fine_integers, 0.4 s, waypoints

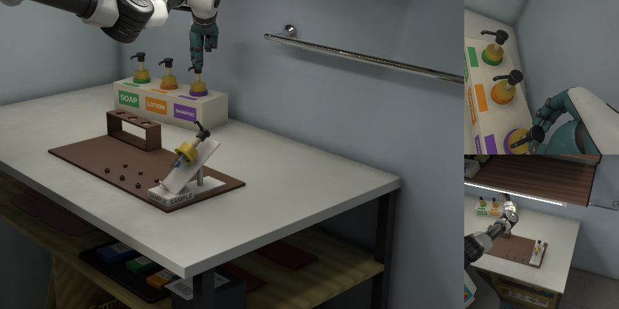R 422 -724 971, 0 0 -100, 97 -22 0, 18, tips 15 30 124, 24 63 125, 6 63 125, -10 43 56, -22 42 51. Base. Camera -1527 -197 1469, 89 -28 -35, -30 -95 0
42178,-72368,97122,-24567,-19542,-7,1797,1501,3014,12398,2403,6319,12518,646,6302,12482,-999,4338,5557,-2176,4189,5076,0,0,0

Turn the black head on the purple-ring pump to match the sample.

42161,-72354,97217,-24585,-19501,-15,4360,1489,1683,12408,2411,7725,12521,640,7701,12481,-998,4138,5957,-2176,4089,5376,21,7,2
